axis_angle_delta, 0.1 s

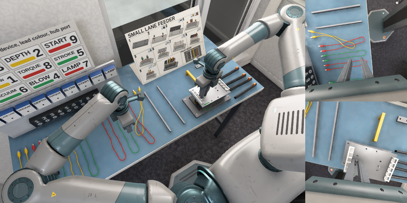R 443 -154 967, 0 0 -100, 9 -100 0, 13. L 450 277 1039, 0 0 -100, -100 0 0, 32. Base. Camera 96 315 1775, 47 -23 -85, -50 -87 -4

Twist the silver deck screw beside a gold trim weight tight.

right position: 0.1 -0.2 0.0; rotation: 0.00 0.00 1.00 31.0
left position: 0.0 0.0 0.0
base: 0.0 0.0 0.0
